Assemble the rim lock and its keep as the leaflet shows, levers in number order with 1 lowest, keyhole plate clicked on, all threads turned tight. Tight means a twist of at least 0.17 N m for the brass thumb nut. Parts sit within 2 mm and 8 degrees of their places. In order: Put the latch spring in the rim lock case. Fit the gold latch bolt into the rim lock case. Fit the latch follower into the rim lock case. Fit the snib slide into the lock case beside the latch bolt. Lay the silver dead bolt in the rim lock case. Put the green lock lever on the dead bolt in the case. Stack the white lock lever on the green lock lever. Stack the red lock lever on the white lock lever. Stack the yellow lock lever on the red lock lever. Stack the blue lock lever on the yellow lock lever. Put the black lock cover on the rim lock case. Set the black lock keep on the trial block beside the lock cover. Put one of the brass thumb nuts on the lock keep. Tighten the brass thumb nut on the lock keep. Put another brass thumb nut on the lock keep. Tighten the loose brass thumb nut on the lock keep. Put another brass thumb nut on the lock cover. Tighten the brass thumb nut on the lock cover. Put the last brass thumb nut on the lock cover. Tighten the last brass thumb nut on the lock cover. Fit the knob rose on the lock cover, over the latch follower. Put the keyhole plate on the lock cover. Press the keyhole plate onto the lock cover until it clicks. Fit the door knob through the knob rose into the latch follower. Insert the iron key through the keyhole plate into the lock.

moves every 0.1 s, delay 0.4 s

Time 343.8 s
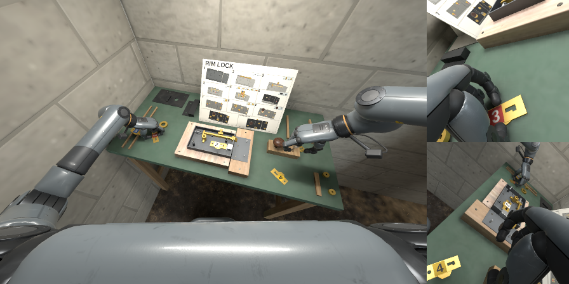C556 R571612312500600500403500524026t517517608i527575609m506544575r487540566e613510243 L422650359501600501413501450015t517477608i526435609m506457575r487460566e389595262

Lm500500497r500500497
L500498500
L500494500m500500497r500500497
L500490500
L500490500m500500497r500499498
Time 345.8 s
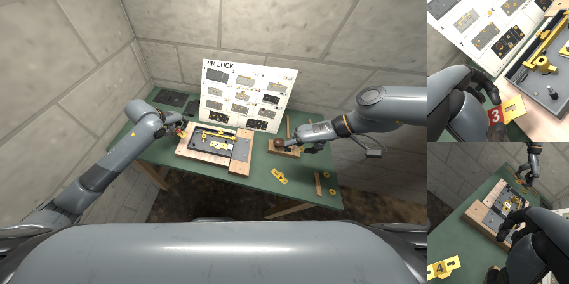C556 R571612312500600500403500524026t517517608i527575609m506544575r487540566e613510243 L461628349500600500449501414015t517476608i526435609m506455564r486458557e395603258

L548501488501485500500
L546506488501485500500
L540512489500486500500
L528514492500490500500
L512510497
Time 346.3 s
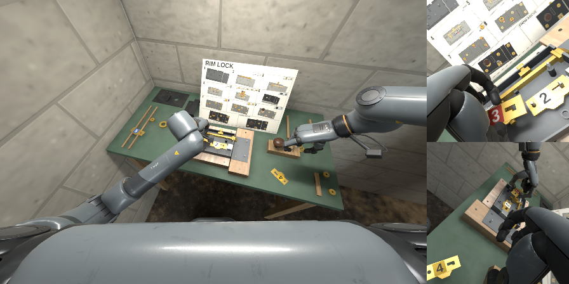C556 R571612312500600500403500524026t517517608i527575609m506544575r487540566e613510243 L488629342501600501476501403015t517476608i526435609m506455564r486458557e414612263

L501505500
hold
hold
hold
hold
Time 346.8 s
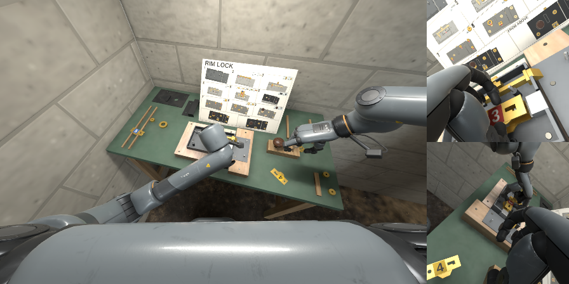C556 R571612312500600500403500524026t517517608i527575609m506544575r487540566e612510243 L503634338500600501494501400015t517476608i526435609m506455564r486458557e429616265

L500501500500500499500
L500502500499500499500
L500503500498500499500
L500503500
L500504500498500500500
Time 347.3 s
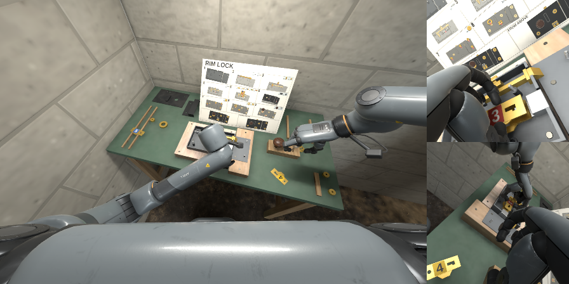C556 R571612312500600500403500524026t517517608i527575609m506544575r487540566e613510243 L503634338501600501493501400015t517476608i526435609m506455564r486458557e429616265

L500504500494500501500
L500504501491500502500
L500504502490500503500e507496514
L500503501492500502500e503495514
hold
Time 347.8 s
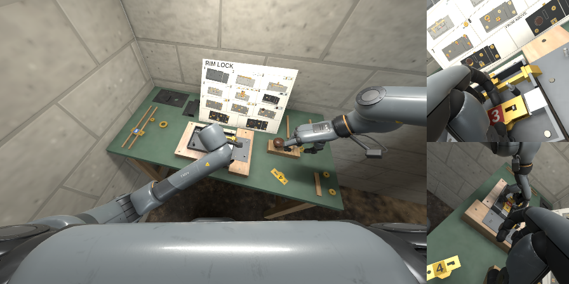C556 R571612312500600500403500524026t517517608i527575609m506544575r487540566e613510243 L503636338502600497493497400015t517475608i526435609m506455564r486458557e430617264

hold
R498512495500490500500 Li500504498
R497525491500480500500 Lt501499499i500502499
R497530491500476500500 Lt500501500i500499500
R498530491500475500500 Lt500502500i500499500
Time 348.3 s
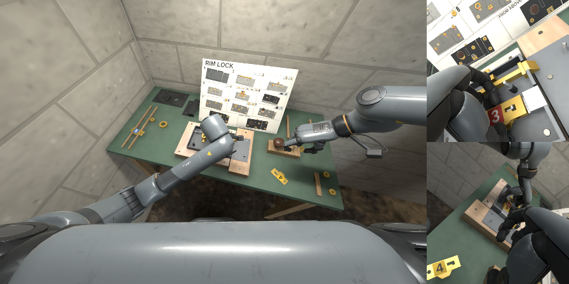C556 R571612312500600500403500524026t517517608i527575609m506544575r487540566e613510242 L503637338499599484494484401015t517475608i526435609m506455564r486458557e432615269

R496530490500475500500 Lt500503500i500498500
R496529489500476499500 Li500496500m500501502r500501502
R496528489500477499500 Lt500501500m500501505r500501505
R497525492500479500500 L500500500t500499499m500500506r500501505
R498515495500487500500 Lm500500506r500501505
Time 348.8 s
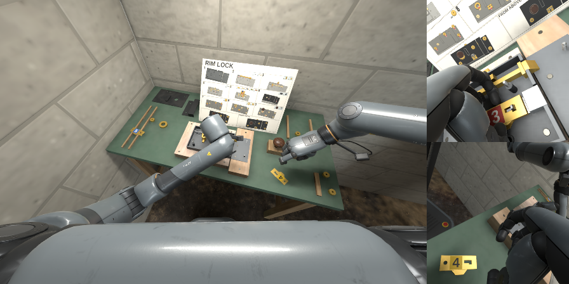C556 R569625308499600500401499486026t517517608i527575609m506544575r487540566e621527246 L503637338499599485494484401016t517477608i526434609m506455564r486458557e432615269

L500499500i500499500m500501504
L500494500
L499488501r500500501
L489482503501501500500m500500501r500500502
L476480505502502500500m500500502
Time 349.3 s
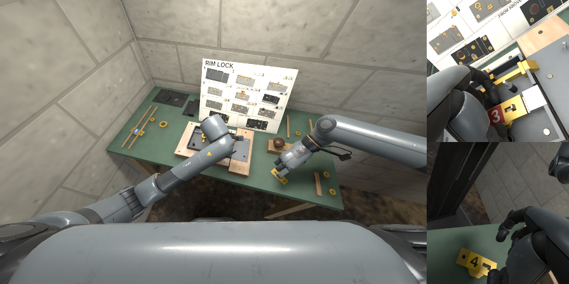C556 R568637304499600499412499453026t517517608i527575609m506544575r487540566e624549249 L503637338499599485494485401018t517477608i526431609m506456571r487459563e432615269

L461483507502503500500m500500502r500500502
L451487509502503500500
L448490510502503499500m500500501
L448492510502503499500
R500500500 L448492510503503500500e466492485
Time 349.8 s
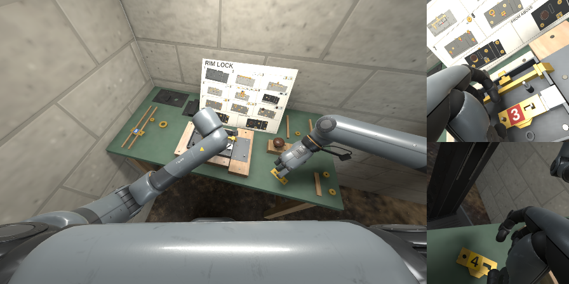C556 R568637304499600499412499453026t517517608i527575609m506544575r487540566e624549249 L495629339499599487491487401018t517477607i526430609m506456573r487460565e429614270

L449492510503504500500
L448492510503503500500
L448492510502503500500
L448492511502503499500
L448492511503503499500
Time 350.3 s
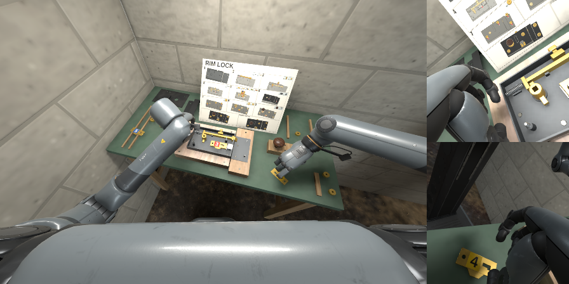C556 R568637304499600499412499453026t517517608i527575609m506544575r487540566e624549249 L467624345499600492485492401018t517477607i526430609m506456575r487460566e412612263

L448492510503503500500
L451493509502503500500
L458494508502502499500
L467495507502502499500
L481496504
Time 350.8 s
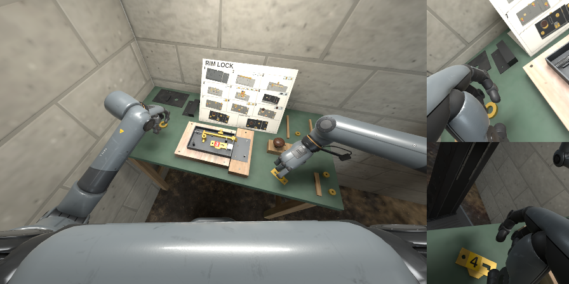C556 R568637304499600499412499453026t517517608i527575609m506544575r487540566e624549249 L438620351500600497479497402018t517477607i526430609m506456575r487460566e399607255

hold
L500500500
hold
hold
hold
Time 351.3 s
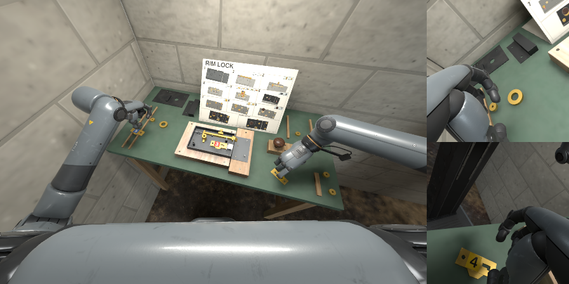C556 R568637304499600499412499453026t517517608i527575609m506544575r487540566e624549249 L421617355501600500475500403018t517477607i526430609m506456575r487460566e393602251

R500512499
R501524499
R501528499500499500500
R500525500
R500519500
R500514500
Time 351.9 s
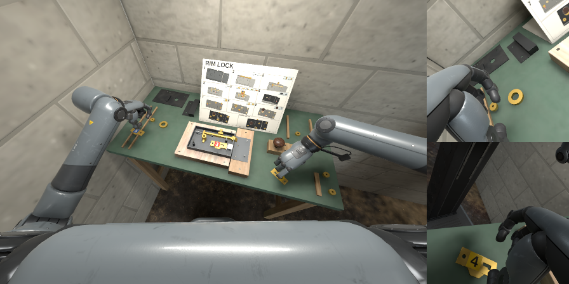C556 R568639304499600500412499453026t517517608i527575609m506544575r487540566e624550249 L421617355500600500475500403018t517477607i526430609m506456575r487460566e393602252

hold
R500503500
Rt500499500i500501500
hold
Rt500503500i500498500
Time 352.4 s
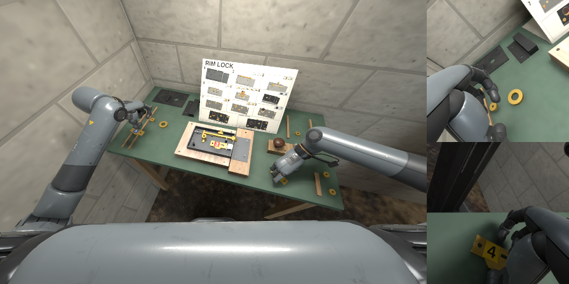C556 R568651303499600499412499453026t517517608i527575609m506544575r487540566e623560250 L421617355500600500475500403018t517477607i526430609m506456575r487460566e393602251

Rt500505501i500496501
hold
Ri500496501
Ri500496500
R500502499t500502500i500495500
R500502499t500503500i500496500
